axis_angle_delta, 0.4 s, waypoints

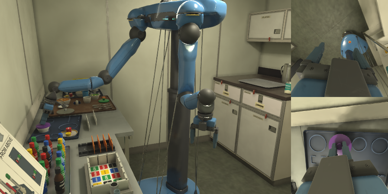R 707 -382 947, 38 -12 -92, -29 -96 0, 20. L 247 453 960, 0 0 -100, 34 -94 0, 94. Base. Camera 1083 988 1445, -64 -72 -26, -75 67 -1

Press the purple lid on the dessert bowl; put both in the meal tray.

right position: 0.0 0.1 0.0; rotation: -0.19 -0.98 -0.02 0.1; gripper: 3.2
left position: 0.0 0.0 0.0
base: 0.0 0.0 0.0
